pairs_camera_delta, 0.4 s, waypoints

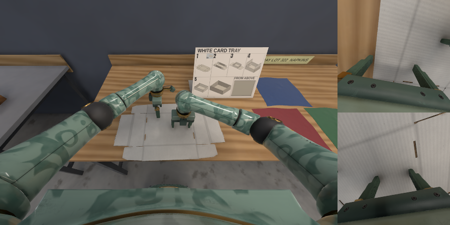R 69 73 632, 0 58 81, 100 1 -1, 80. L -62 -26 690, 0 62 78, 2 78 -62, 110. Base. Head 0 54. Camera 571, 0 -58 -81

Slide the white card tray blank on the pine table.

R: position x=+1 y=+3 z=+5 rotation rx=+0.0 ry=+0.6 rz=+0.0 grip=+1 | L: position x=+0 y=+6 z=+10 rotation rx=+0.0 ry=-0.2 rz=-0.3 | base forward=+0 left=+0 turn_left=+0.0
